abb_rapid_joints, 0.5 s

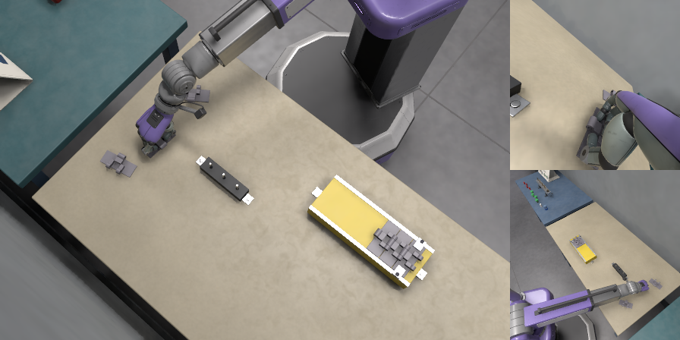R joints -8 75 144 10 -38 -16, 753 135 1, 2 1 -100, 95 31 2, 10, tips 18 27 103, 18 68 105, 6 37 87, -9 31 78, -19 32 71. Torso joints 699. Base. Camera 801 751 1426, -16 -29 -95, -88 47 1
MoveAbsJ [-8.0,75.2,143.9,10.3,-37.9,-15.9], vmax, fine, tool0;
g_MoveTo 10.3;
Set_thumb [17.6,27.0,103.4];
Set_index [17.8,68.1,104.9];
Set_middle [6.3,36.5,86.6];
Set_ring [-8.5,31.0,78.0];
Set_little [-18.7,31.8,70.7];
Set_torso [699.1];
Set_base [0.0,0.0,0.0];

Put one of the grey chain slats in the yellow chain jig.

MoveAbsJ [-8.1,75.0,144.5,10.3,-37.6,-15.9], vmax, fine, tool0;
g_MoveTo 3.7;
Set_thumb [17.6,32.0,104.4];
Set_index [18.5,62.8,105.2];
Set_middle [6.3,36.2,87.0];
Set_ring [-9.0,31.0,77.8];
Set_little [-18.3,32.1,71.2];
Set_base [0.1,-0.2,0.0];
